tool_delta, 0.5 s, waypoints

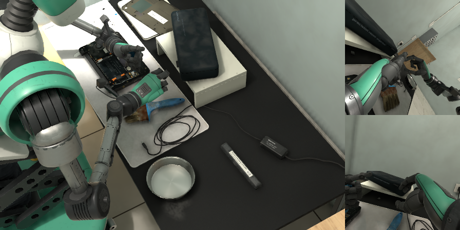R -126 1266 1111, 27 67 69, 73 -61 30, 32, tips 15 23 125, 24 70 125, 6 70 125, -10 40 66, -21 39 59. L -220 1281 1181, 1 -5 -100, -100 2 -1, 0, tips 67 -95 80, 23 -42 60, 5 -41 60, -12 -35 48, -29 -44 57. Camera 1412, -5 79 61, 100 6 0

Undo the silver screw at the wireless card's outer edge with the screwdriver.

R500500500500500500499t500500499i500500500l500500500 L493492500514501501500t498499500i500497496m500497496r500497499l500499500
